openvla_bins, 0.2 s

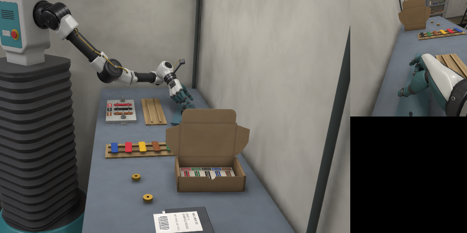R 76 -77 1779, 67 72 17, -14 35 -93, 59, tips 15 -4 125, 15 98 126, 7 44 74, -9 40 66, -21 39 59. Base. Camera 652, 3 -93 -37

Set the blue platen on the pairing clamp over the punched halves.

118 130 123 128 129 129 156 128 128 128 128 128 128 128 128 128 128 128 128 128 128 128 128 128 128
